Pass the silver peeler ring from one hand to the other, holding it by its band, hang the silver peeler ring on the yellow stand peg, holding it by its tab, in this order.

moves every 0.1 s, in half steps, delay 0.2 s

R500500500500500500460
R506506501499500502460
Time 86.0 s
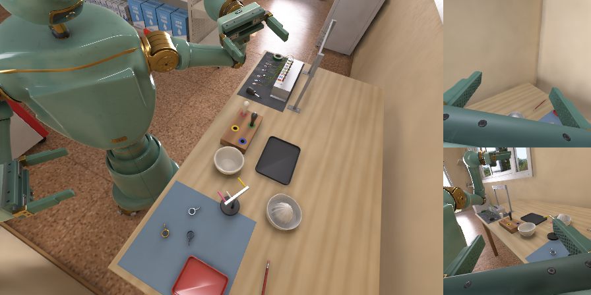C556 R422605303587506550550495414110e340656309 L531560362547507412414524455110e524617446

R518518500498500504460 L499498502
R536538500496502509476
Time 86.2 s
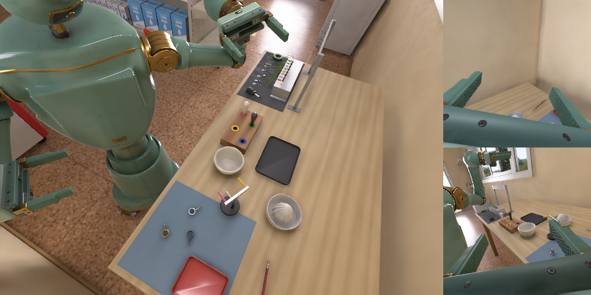C556 R422605303587507550550495413084e340656309 L531560362547507412414524455110e524617446

R556558499495504515500
R569572496494504517500
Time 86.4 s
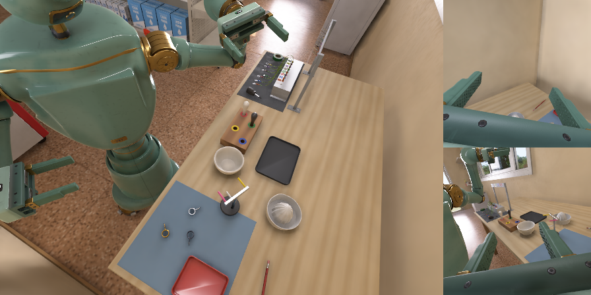C556 R425608303587509549550495413053e340656309 L531560362547507412414524455110e524617446

R573578496491504518500e530502499
R575580497490506520500e536502500
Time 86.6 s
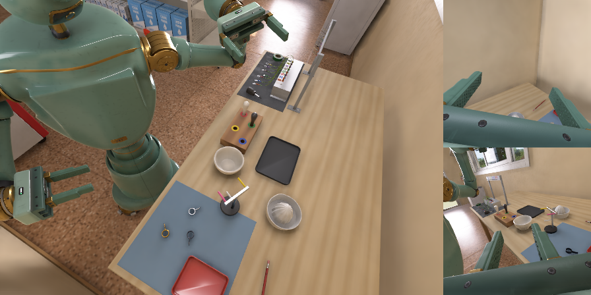C556 R432615303586515548549496413046e342656309 L530560362547507412414524455110e524617446

R577580498492506521500
R575580497492506521500
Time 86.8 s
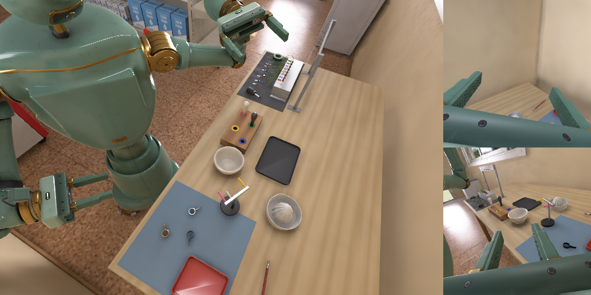C556 R441624302586522546548497412046e345657308 L531560362547507412414524455110e524617446

R576582495492506521500
R576582495490506520500
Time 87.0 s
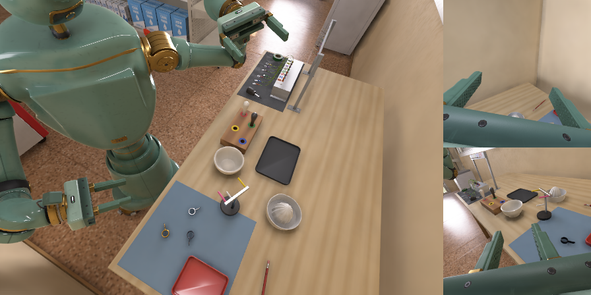C556 R449633302585530544547498412046e349657308 L531560362547507412414524455110e524617446

R573580496490506520500e554494504
R573580496493506519500e559492507
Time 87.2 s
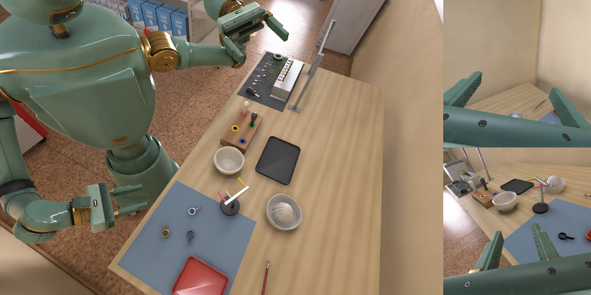C556 R458642301583538542545499411046e354656308 L531560362548507412414524455110e524617446

R573580496493506519500e563490508
R567572495491506518500
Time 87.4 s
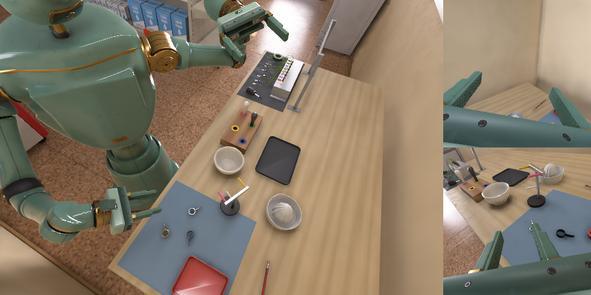C556 R466651301580545539544499410046e360655308 L531560362547507412414524455110e524617446

R557560497493504514500
R541542498495504511500
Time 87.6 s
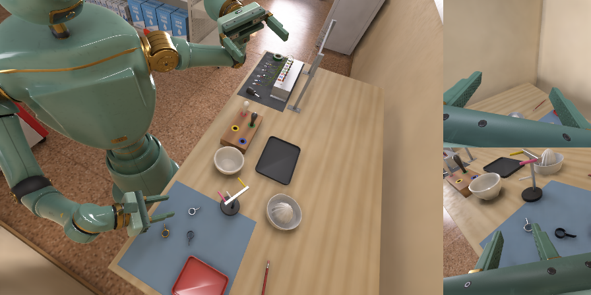C556 R474660301578551537543500410046e366654309 L531560362548507412414524455110e524617446

R523526498496504507500
R510510498
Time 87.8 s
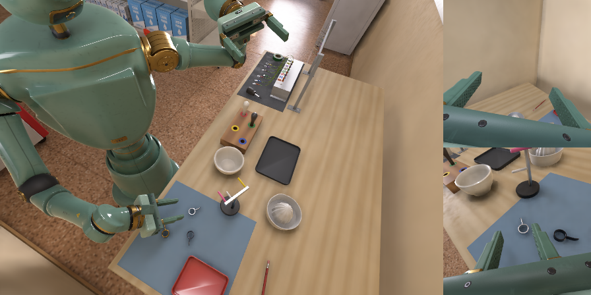C556 R480666301575556535542500409046e372652310 L531560362547507412414524455110e524617446

hold
R500500500
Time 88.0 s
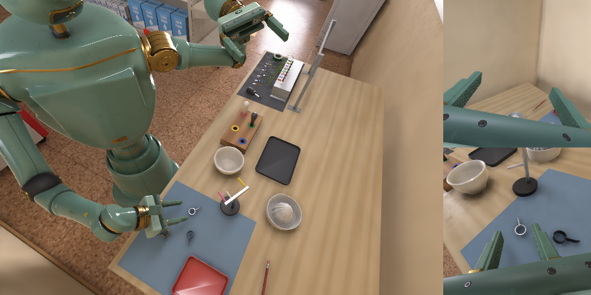C556 R482668300575558533541500409046e375651310 L531560362547507412414524455110e524617446

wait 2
R504504502
R509510504
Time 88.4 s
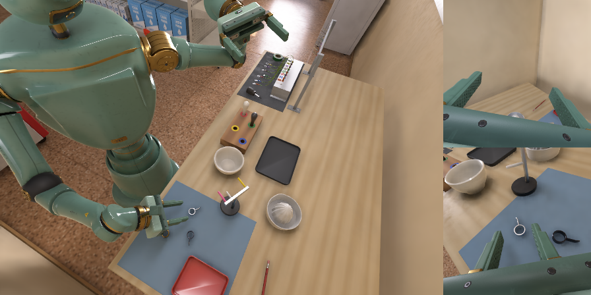C556 R482668300575558533540500409046e376651310 L531560362547507412414524455110e524617446

R516520508
R524532510
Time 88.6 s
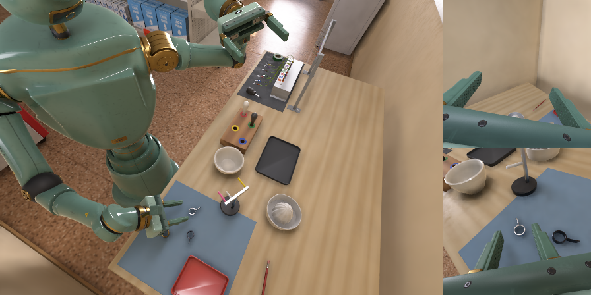C556 R482669300575558533540500409046e376651310 L531560362547507412414524455110e524617446

R524532510
R521526508
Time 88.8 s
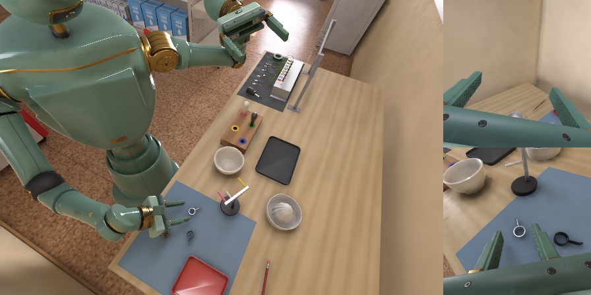C556 R484671301575558533541500409046e377651311 L531560362547507412414524455110e524617446

R513518506
R507510504
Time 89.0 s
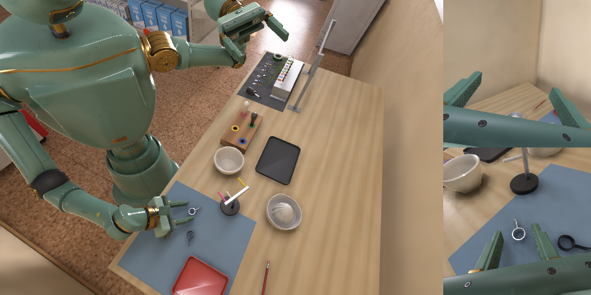C556 R487675302575558533541500409046e380651313 L531560362547507412414524455110e524617446

R504504502
hold
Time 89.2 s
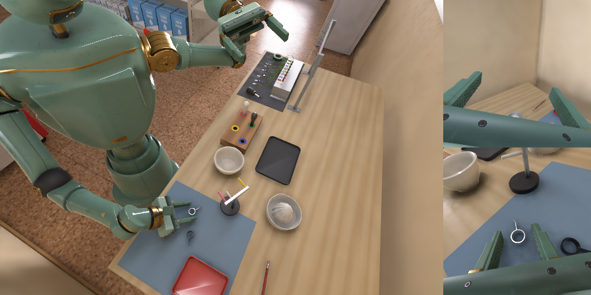C556 R489677303575558533541500409046e381651314 L531560362547507412414524455110e524617446

hold
hold
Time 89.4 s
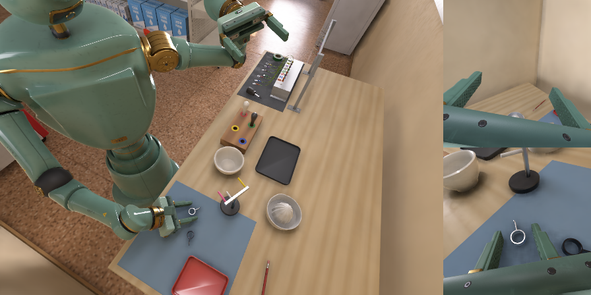C556 R489678303575558533540500409046e382651314 L531560362547507412414524455110e524617446

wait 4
R497498501500500500460
R497498501500500500460
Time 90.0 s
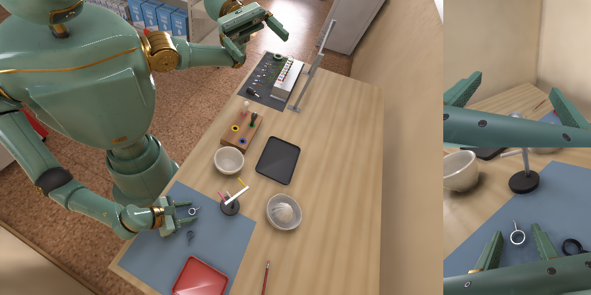C556 R489678303575558533540500409046e382651314 L531560362547507412414524455110e524617446

R500500500500500500461
hold
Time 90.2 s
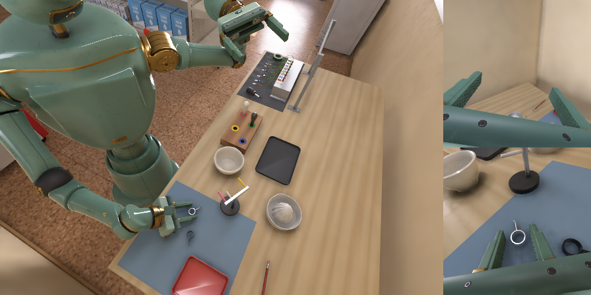C556 R489677303575558533540500409025e382651314 L531560362547507412414524455110e524617446

R500496500 L498502499500502500460
R500484500 L495510496504506500460
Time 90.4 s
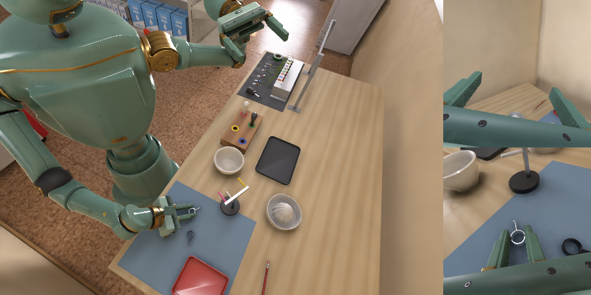C556 R489677303575558533540500409023e382651314 L530560362547507412414524455110e524617446

R501464503 L491522491508514497460
R504432511495496497500e503488488 L483544485514526494460
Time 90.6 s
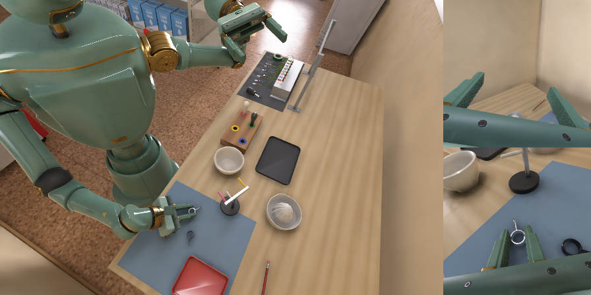C556 R489677303575558533540500409023e382651314 L530561362546507412413524456087e523617446

R512406521489494495500e510482485 L477564480521536493460
R523394540480490490500e518476486 L472576475525542490482
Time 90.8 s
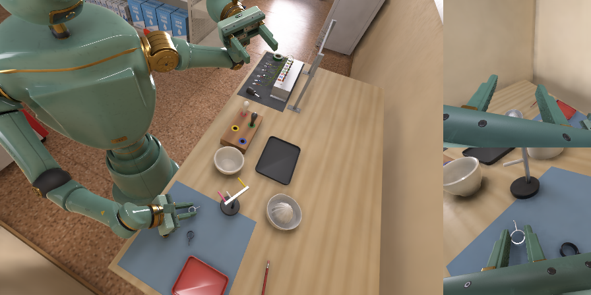C556 R489672303575558533541500409023e382650313 L529564361540510409411527463049e523619446

R530398557473484487500e527472491 L471584473527544486500
R536410567468482484500e529464487 L468594473527546482500
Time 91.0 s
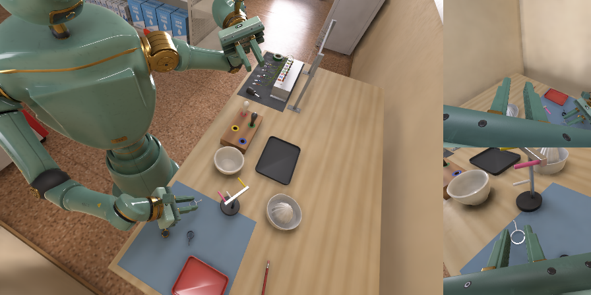C556 R491661306575558532543493410023e383649312 L527572358527517405408533479016e521623446

R538422572465482485500e528456483 L468602473528546480500
R538426572463482484500e531446477 L469604472526544479500
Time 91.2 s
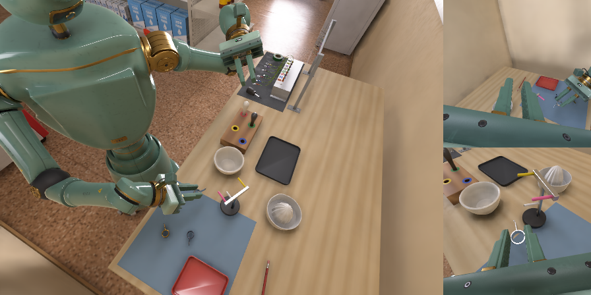C556 R495650313577557530548480414023e385646311 L523582355512526404408540499016e519627447

R539428570463482484500e532436476 L471606473525540477500
R535436564467482486500e534434481 L472606475521536475500
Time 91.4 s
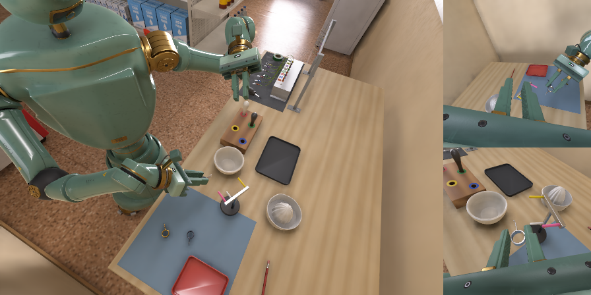C556 R499642321578557527552466422023e388641309 L520593352498535406413546519016e517630448

R527446553474486489500e529438487 L473602478520534477500
R516464535484492492500e518456491 L477592480518528477500
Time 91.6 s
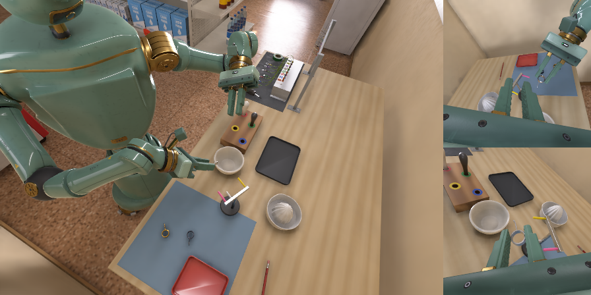C556 R503634329579556524555453431023e392634306 L517605348488544411422551535016e515630450

R508482515491496496500e507476495 L482578482514520480500
Re504490497 L489550490508512488500
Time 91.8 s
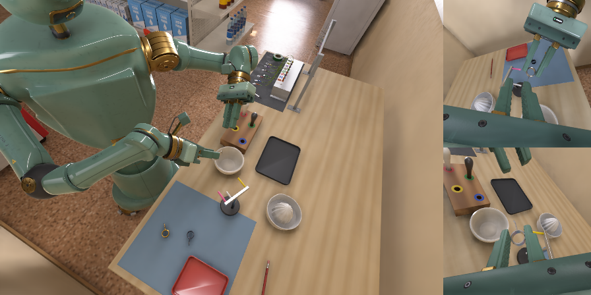C556 R506629334580555523556445438023e396627305 L514616346482551416431554548016e515630451

L495524496504506495500
hold
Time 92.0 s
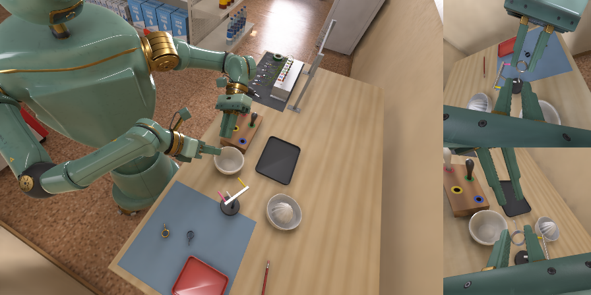C556 R507628335581555523556443440023e397624304 L513624344480556420438556555016e516628451

L500500500501500498500
hold
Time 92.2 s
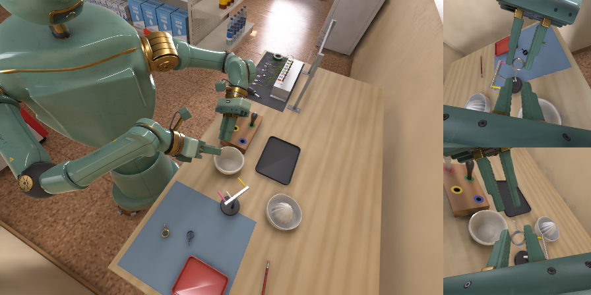C556 R507628335581555523556443440023e397623304 L512626343479557421440556557016e516628451

hold
R499498502
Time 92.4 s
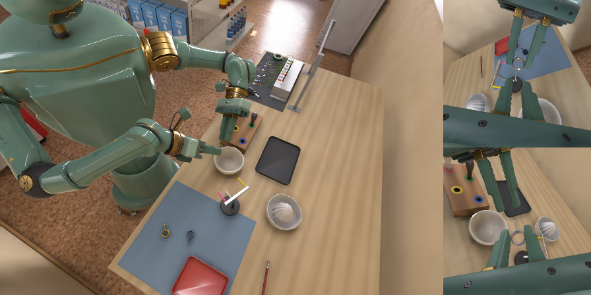C556 R507628335581555523556443440023e397623304 L512626343479558421440557557016e516627451

L497498501
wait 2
L500498500
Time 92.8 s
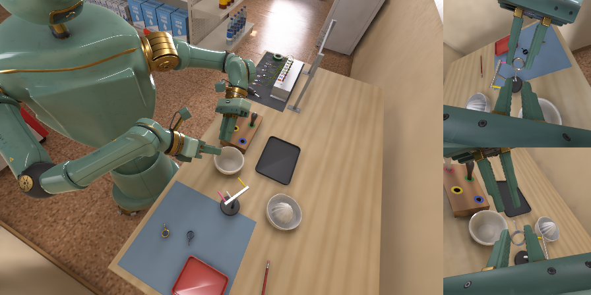C556 R507628335581555523556443440023e397623304 L512626343479558421440557557016e516627451

L500502496
L499508488499502502500
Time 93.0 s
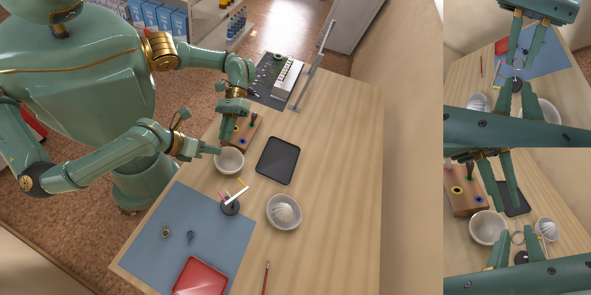C556 R507628335581555523556443440023e397623304 L512626343479558421440557557016e516627451

L498514481499504502500
L498516477
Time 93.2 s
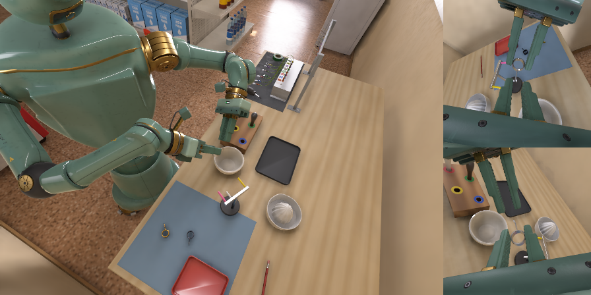C556 R507628335581555523556443440023e397623304 L512627342479558421440557557016e516627451

L497514479
L495512482
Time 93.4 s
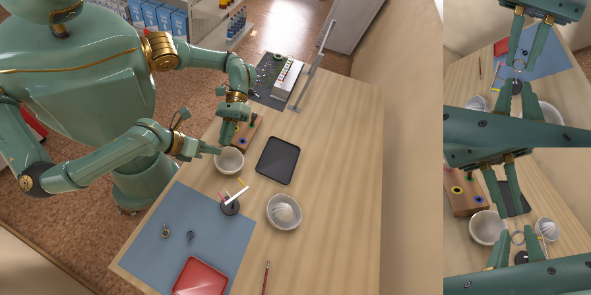C556 R507628335581555523556443440023e397623304 L512629340478557421441556558016e517626450

L495508488
L496504494499500502500
